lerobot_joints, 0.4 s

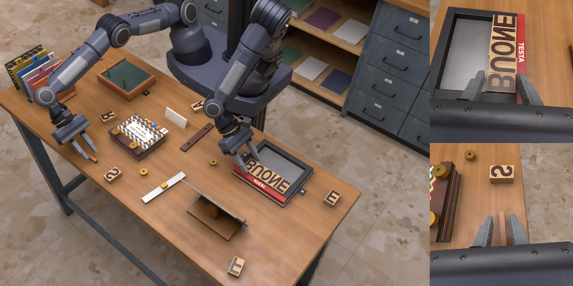R joints -7 75 -23 32 45 80 79, 682 -41 36, -3 67 -74, 100 4 0, 28. L joints 0 27 -7 122 102 -61 144, 378 395 44, 0 67 -74, 100 0 0, 55. Torso joints 495. Base. Camera 1085 835 1143, -49 -41 -77, -64 77 0
{"right_j1.pos": -7.4, "right_j2.pos": 74.7, "right_j3.pos": -23.3, "right_j4.pos": 31.8, "right_j5.pos": 45.5, "right_j6.pos": 80.2, "right_j7.pos": 78.5, "right_grip.pos": 25, "left_j1.pos": -0.2, "left_j2.pos": 26.7, "left_j3.pos": -7.1, "left_j4.pos": 121.6, "left_j5.pos": 102.1, "left_j6.pos": -60.8, "left_j7.pos": 143.7, "left_grip.pos": 50, "t1.pos": 494.6, "forward.pos": 0.0, "left.pos": 0.0, "turn_left.pos": 0.0}

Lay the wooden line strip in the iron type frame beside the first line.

{"right_j1.pos": -7.2, "right_j2.pos": 75.8, "right_j3.pos": -23.1, "right_j4.pos": 31.5, "right_j5.pos": 45.5, "right_j6.pos": 79.4, "right_j7.pos": 78.2, "right_grip.pos": 25, "left_j1.pos": -0.2, "left_j2.pos": 26.7, "left_j3.pos": -7.1, "left_j4.pos": 121.6, "left_j5.pos": 102.1, "left_j6.pos": -60.8, "left_j7.pos": 143.7, "left_grip.pos": 50, "t1.pos": 494.5, "forward.pos": 0.0, "left.pos": 0.0, "turn_left.pos": 0.0}
